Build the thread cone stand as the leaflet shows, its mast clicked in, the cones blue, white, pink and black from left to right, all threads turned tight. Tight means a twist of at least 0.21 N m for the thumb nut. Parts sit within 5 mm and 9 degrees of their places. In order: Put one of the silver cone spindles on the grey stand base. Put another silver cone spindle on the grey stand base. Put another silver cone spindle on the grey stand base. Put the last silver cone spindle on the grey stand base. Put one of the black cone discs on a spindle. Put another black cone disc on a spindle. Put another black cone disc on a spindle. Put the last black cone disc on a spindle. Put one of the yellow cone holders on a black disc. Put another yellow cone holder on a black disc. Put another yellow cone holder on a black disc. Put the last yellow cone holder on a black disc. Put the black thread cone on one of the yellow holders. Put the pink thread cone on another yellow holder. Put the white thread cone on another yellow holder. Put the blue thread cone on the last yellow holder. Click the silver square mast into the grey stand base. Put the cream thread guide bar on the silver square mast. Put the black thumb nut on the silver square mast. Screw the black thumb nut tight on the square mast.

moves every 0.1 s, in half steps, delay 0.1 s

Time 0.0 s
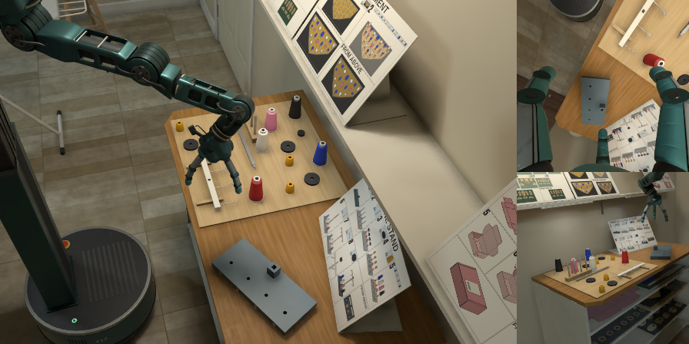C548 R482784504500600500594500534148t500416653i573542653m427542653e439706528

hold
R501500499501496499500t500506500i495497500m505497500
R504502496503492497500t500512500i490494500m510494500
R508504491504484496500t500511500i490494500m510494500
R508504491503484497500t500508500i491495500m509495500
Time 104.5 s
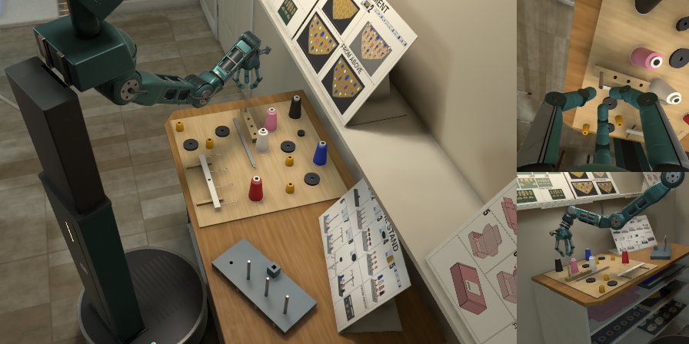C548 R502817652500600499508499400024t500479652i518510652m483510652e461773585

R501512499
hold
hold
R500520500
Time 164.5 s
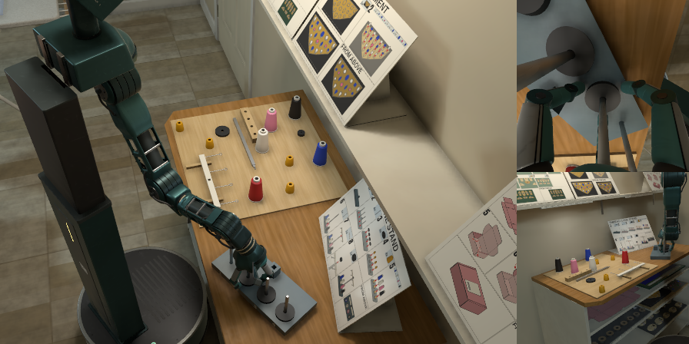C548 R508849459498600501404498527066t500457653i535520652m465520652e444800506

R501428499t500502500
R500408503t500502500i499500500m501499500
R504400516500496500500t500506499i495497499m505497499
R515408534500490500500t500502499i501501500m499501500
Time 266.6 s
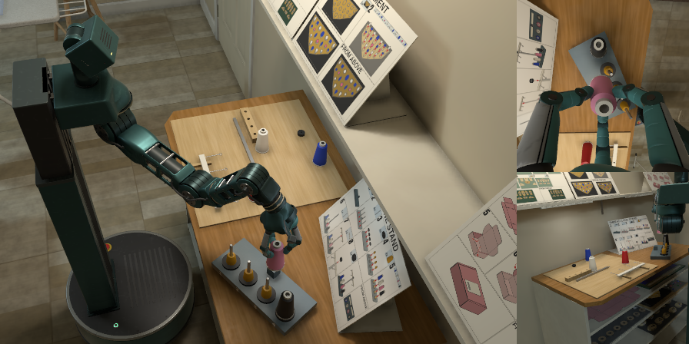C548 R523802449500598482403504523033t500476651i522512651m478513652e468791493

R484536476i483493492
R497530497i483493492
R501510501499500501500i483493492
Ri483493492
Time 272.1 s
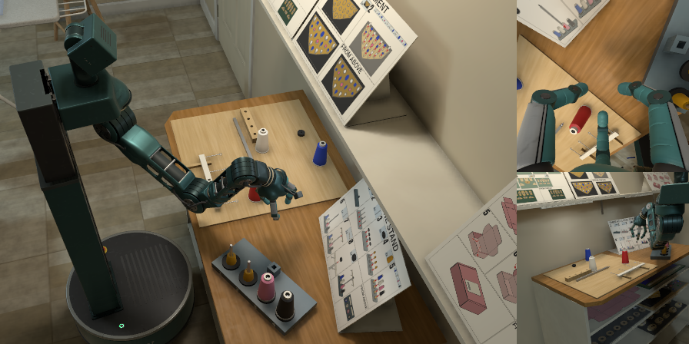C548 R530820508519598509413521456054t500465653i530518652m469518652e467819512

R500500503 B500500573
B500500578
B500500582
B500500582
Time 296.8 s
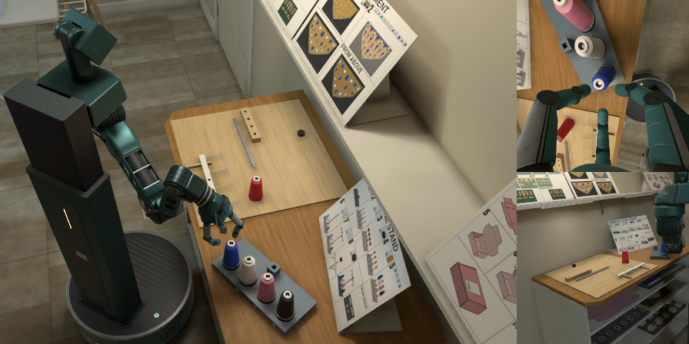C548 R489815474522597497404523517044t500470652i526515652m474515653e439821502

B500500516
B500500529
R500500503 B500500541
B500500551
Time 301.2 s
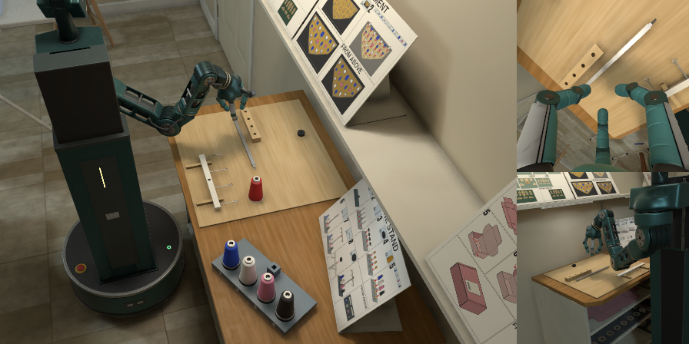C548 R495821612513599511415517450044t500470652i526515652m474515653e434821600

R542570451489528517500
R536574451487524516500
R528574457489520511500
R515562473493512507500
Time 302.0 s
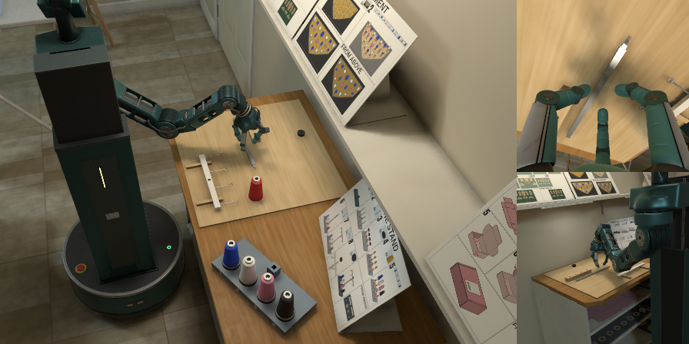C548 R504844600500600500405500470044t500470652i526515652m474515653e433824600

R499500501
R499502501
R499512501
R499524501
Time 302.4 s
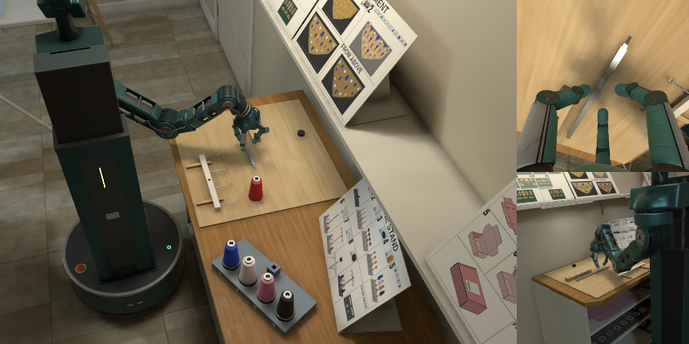C548 R504844600500600500405500470044t500470652i526515652m474515653e432824600

R499536501
R501542501
R500540500
R500528500
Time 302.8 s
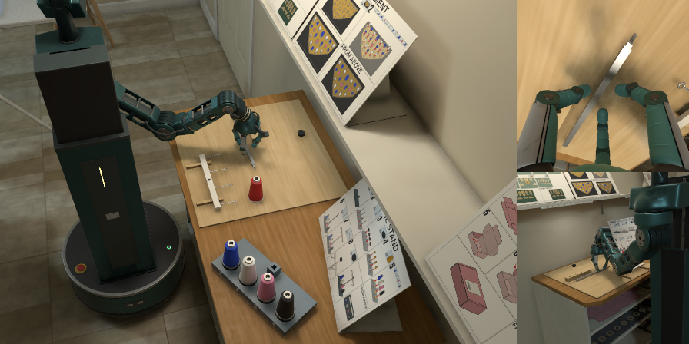C548 R504851600500600500405500470044t500470652i526515652m474515653e430827600

R500514500501498499500
hold
hold
Rt500503500i498499500m502499500
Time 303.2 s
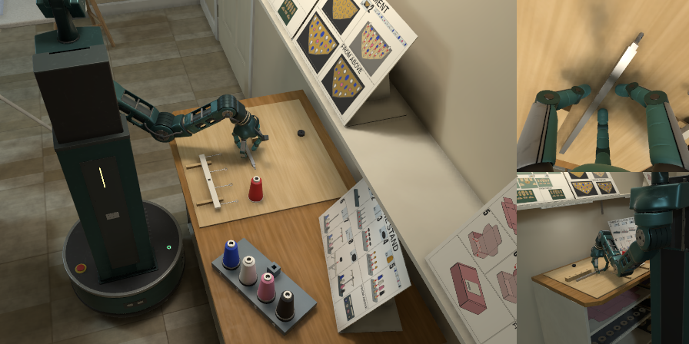C548 R504854600501600501405501469044t500470652i526515652m474515652e429828600

Rt500505500i496498500m504498500
Rt500505500
Rt500505500m505497500
Rt500505500i496497500
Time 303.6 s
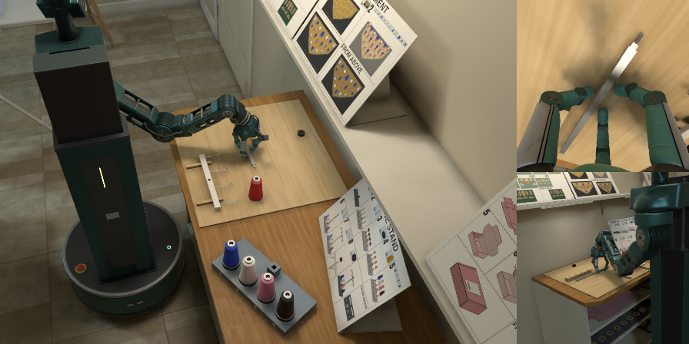C548 R503854600500600501405501469038t500475652i524514652m475515653e429828600

Rt500505500i496498500m505497500
Rt500505500i496498500m505497500
Rt500505500i496498500m506497499
R501508499t500500499i496498500
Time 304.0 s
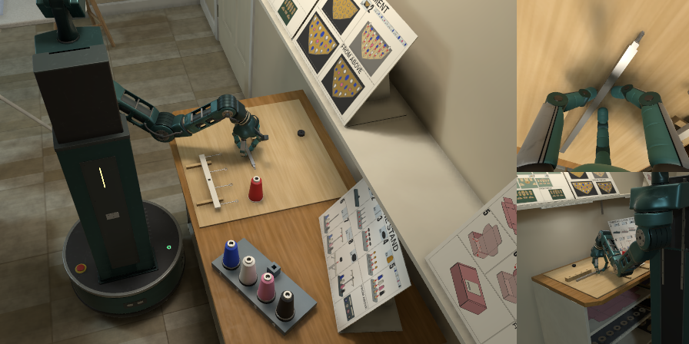C548 R503854601500600501405501469030t500481653i520511652m476514653e429828600

Rt500498500i496498500m506496499
Rt500498500i496497500
Ri495497500
Ri495497500m506496499
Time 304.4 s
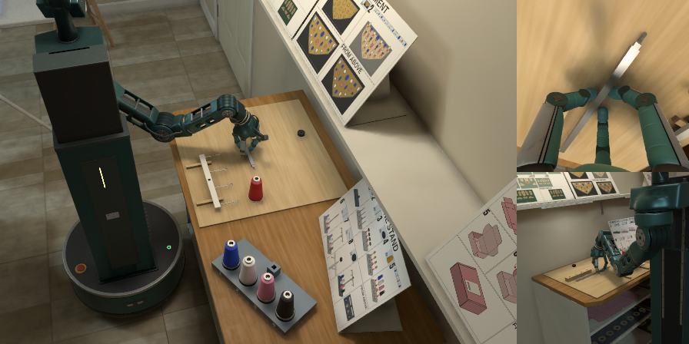C548 R503854601500600501405500469026t500480652i515509653m476514653e429828600

Ri495497500
Ri494497499
Ri494497499m506496499
Ri495497500m505497500
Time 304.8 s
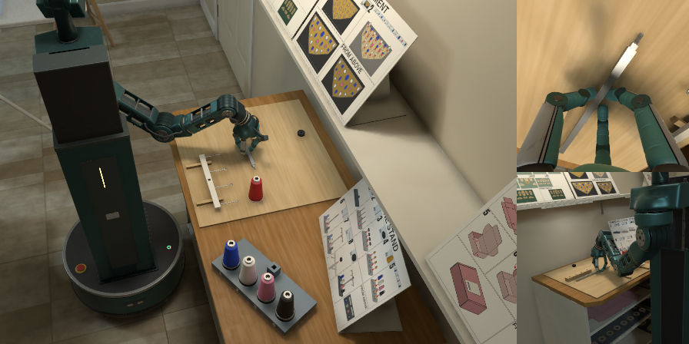C548 R503854600500600501405500469020t500480653i511506653m481511653e429828600

Ri495497500m504497500
Ri495497500m504497500
Ri494497499m505497500
R503510503501500501500m505497500
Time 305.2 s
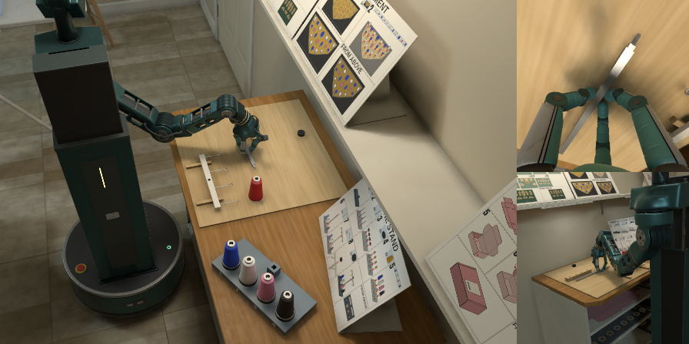C548 R503854600501600500405501469015t500479653i509505654m487508653e429829600

Rm505497500
R503510506m505497500
Rm505497499
R503510506t500507498i490494495m506496496
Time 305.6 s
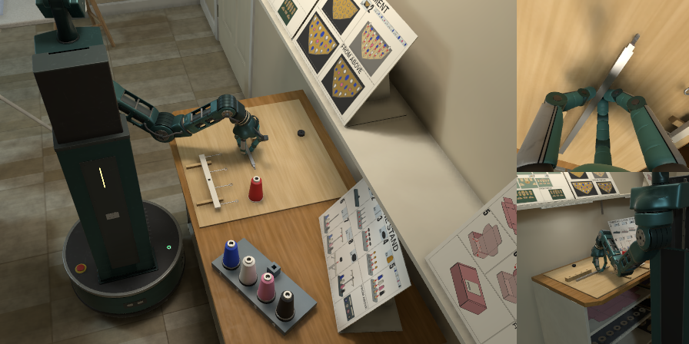C548 R503853600500600500405500470011t500479653i509505654m492505653e429828600

Rt500516493i479488486m516491488
Rt500524488i471483477m524486480
Rt500525486i471483475m525485479
Ri472483476
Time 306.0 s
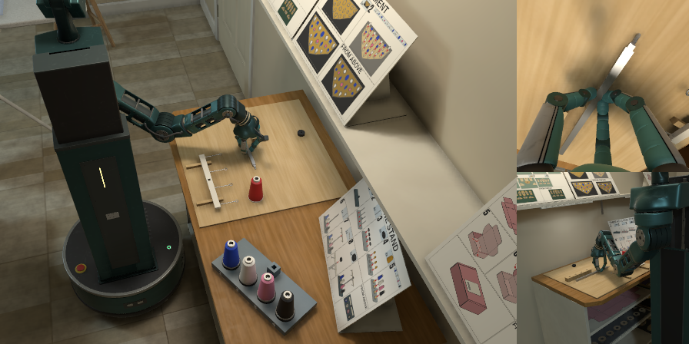C548 R503854600500600500405500469005t500481653i506503652m494503651e429828600

R499496504
R499482504i472483477
R501464501
R500452500i473483477m526485479
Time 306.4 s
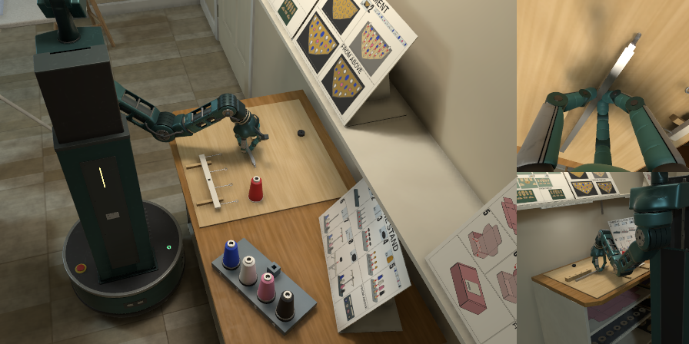C548 R503852600500600500405500469005t500481652i505503652m494503651e430828600

R500454500
R500464500
R500482500
R500494500
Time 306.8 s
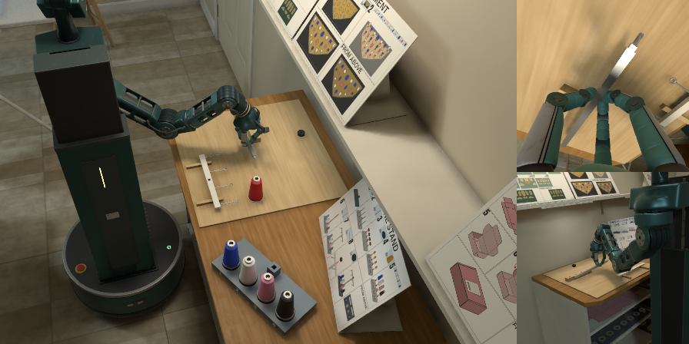C548 R504843600500600500405500469005t500481652i505503652m494503651e433824600

hold
Ri473483478
R499498501i473483478
R496488516496498499500i473483478
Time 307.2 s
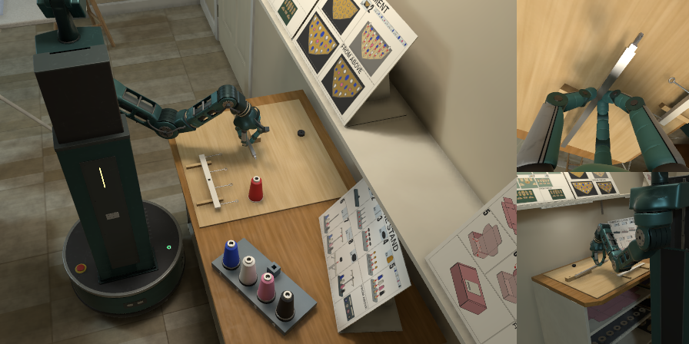C548 R504844600500600500405500469005t500481652i505503652m494503651e433824600

R491478535490494499500i473483478
R481464560483488497500i473483477
R475454577479486496500i473483477
R486446586473490493500i473483478
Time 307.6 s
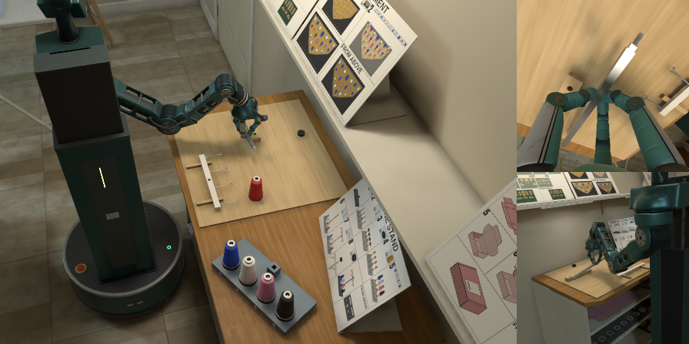C548 R501838609502600492407499464005t500481652i505503652m494503651e433823605

R501444588469494492500i473483478
R517444586467496491500i474483478
R526444582466498489500i474483478
R525440580466500486500i474483478
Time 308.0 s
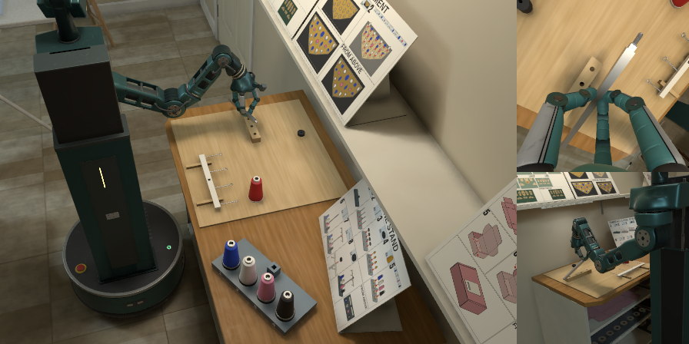C548 R502827626509595470408496460005t500481652i505503653m494503651e435818622

R518438579467498485500i474483478
R509434579467496482500i474482478
R504430576467496482500i474482478
R497428575469496483500i474482478
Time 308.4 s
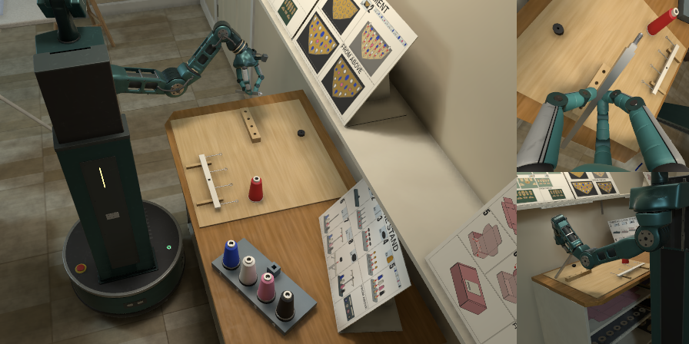C548 R506813642519584449408497460005t500481652i505503653m494503651e434808640

R494432569472496483500i474482478
R492444557477496486500i474482478
R493462538484496490500i474482478
R496478518491498494500i474482478
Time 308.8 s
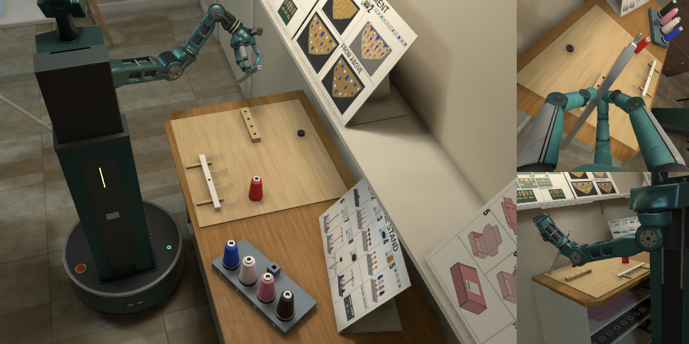C548 R505800654529570435409498458005t500481652i505503653m494503651e430800654

Ri474482478
Ri474482478
R500500500i474482478
Ri474482478
Ri474482478 B497500500
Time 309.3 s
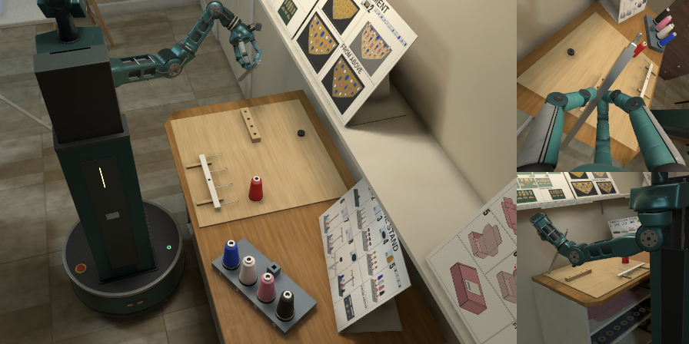C548 R505799656530568433409499458005t500481652i505503653m494503651e429798656

Ri474482478 B492500500
Ri474482478 B487500500
Ri475482478 B481500500
Ri475482478 B475500499
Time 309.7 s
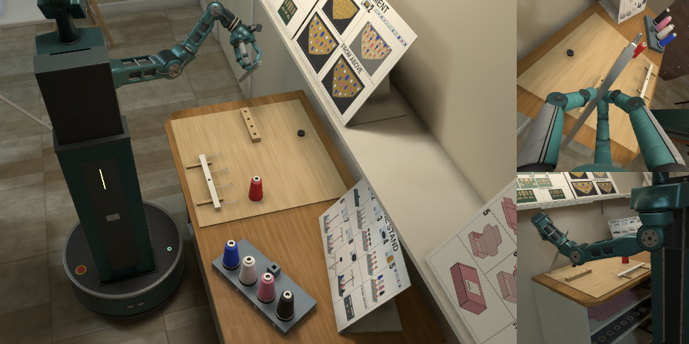C548 R506799653530568433409499458005t500481652i505503653m494503651e430798651

Ri475482478 B469500499
Rt500525486i475482478 B465500499
Ri475482478 B460500500
Ri475482478 B455500500
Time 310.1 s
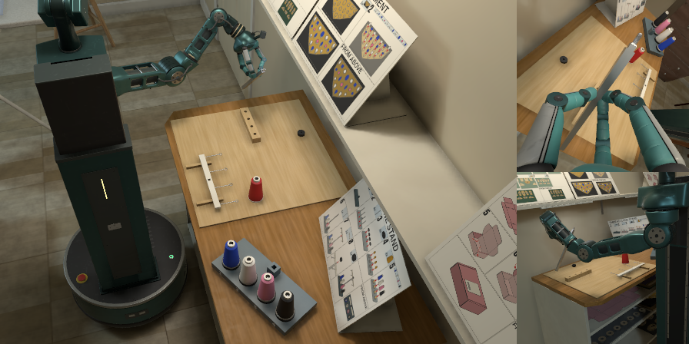C548 R510799640530568433409499458005t500481652i505503653m494503651e435798637

Ri475482478 B450500499
Ri475482479 B445500499
Ri475482479 B442500499
Ri475482479 B438500499
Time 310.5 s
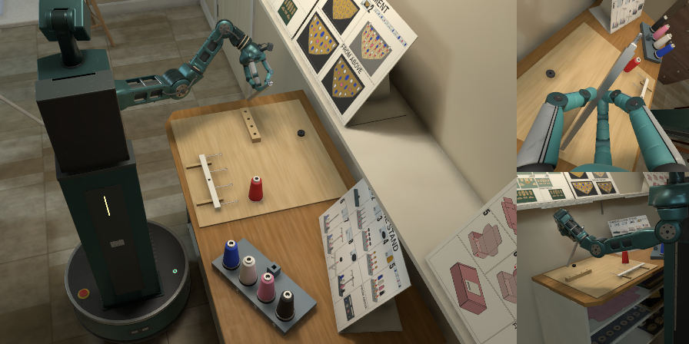C548 R516799622530568433409499458005t500481652i505503653m494503651e440798622

Ri475482479 B435500499
Ri475482479 B432500499
Ri475482479 B430500499
Ri475482479 B427500499
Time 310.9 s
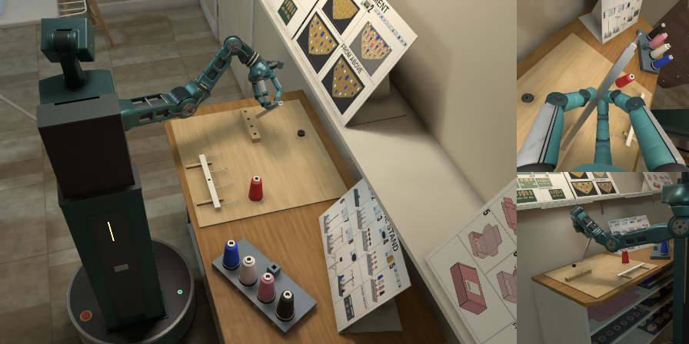C548 R524799596530568433409499458005t500481652i505503653m494503651e448798596

Ri475481479 B425500499
Ri475481479 B424500499
Ri475481479 B423500499
Ri475481479 B422500499
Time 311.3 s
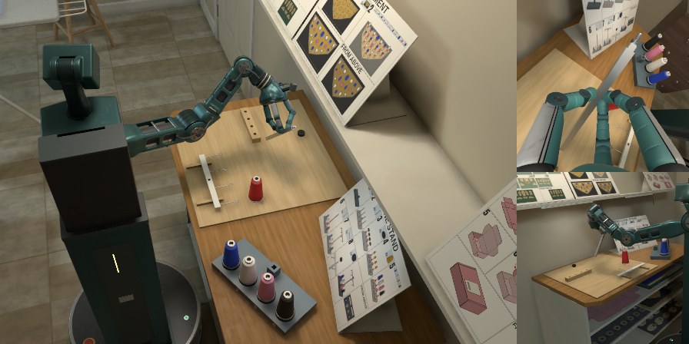C548 R534799566530568433409499459005t500481652i505503653m494503651e458798567

Ri475481479 B422500499
Ri476481479 B423500498
Ri476481479 B424500498
Ri476481479 B424500499
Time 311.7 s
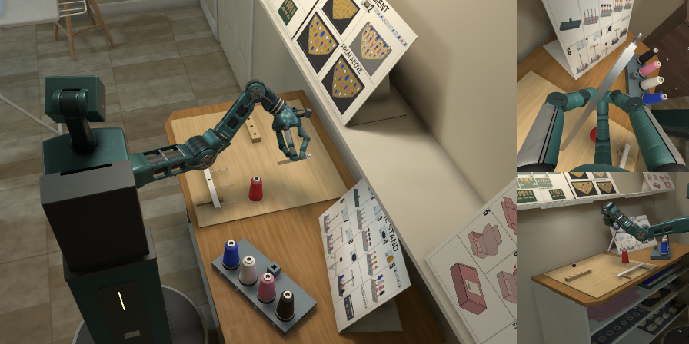C548 R545799531529568433409499459005t500481652i505503653m494503651e470798528

Ri476481479 B426500499
Ri476481479 B428500499
Ri476481479 B430500499
Ri476481479 B433500499
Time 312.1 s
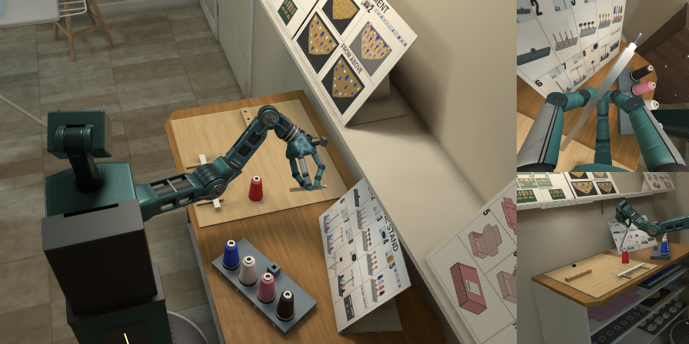C548 R555799501529568433409499459005t500481652i505503653m494503651e479798499

Ri476481479 B437500499
Ri476481479 B440500499
Ri476481479 B444500499
Ri476481479 B448500499
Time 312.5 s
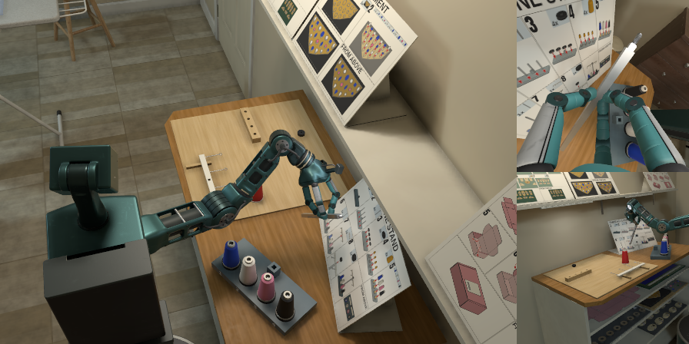C548 R563799476529568433409499460005t500481652i505503653m494503651e487798474

Ri476481479 B453500499
Ri476481479 B457500499
Ri476481479 B461500500
Ri476481479 B467500500
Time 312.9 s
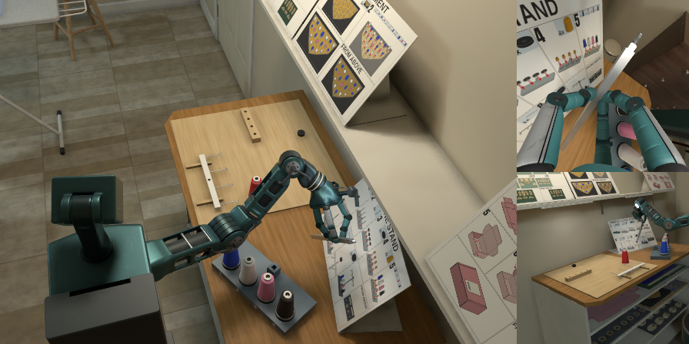C548 R568799457529568432408499460005t500481652i505503653m494503651e493798457

Ri476481479 B473500500
Ri476481479 B478500500
Ri476481479 B483500500
Ri476481479 B489500500
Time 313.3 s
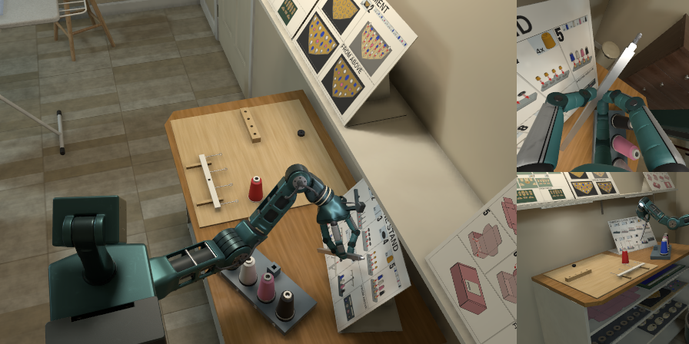C548 R571799447529568433408499460005t500481652i505503653m494503651e495798449

Ri476480479
Ri477480479
Rt499525485i477480479
Rt499525485i477480479
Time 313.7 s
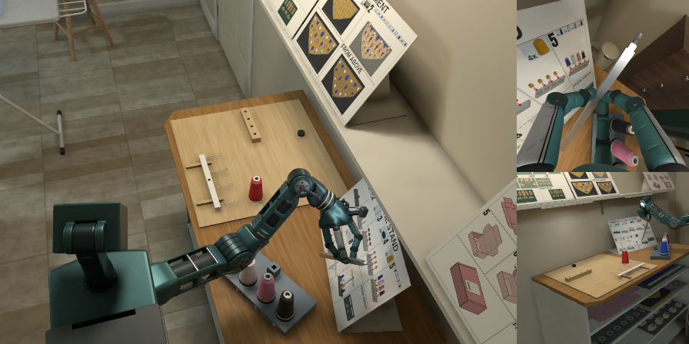C548 R572799445529568432408499460005t500481652i505503653m494503651e496798446

Ri477480479
Rt499525486i477480479
Rt499525486i477480480
Rt499525486i477480480
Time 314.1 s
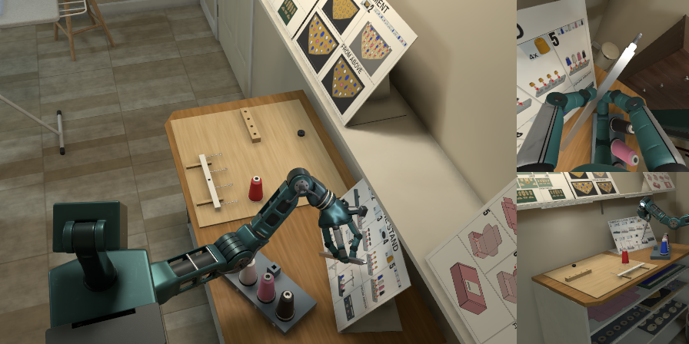C548 R572799445529568432408499460005t500481652i505503653m494503651e496798446

Ri477480479
Ri477480479m525485478
Ri477480479
R496496504499498499500t499525486i477480480
R487490513494496497500t499525486i477480480
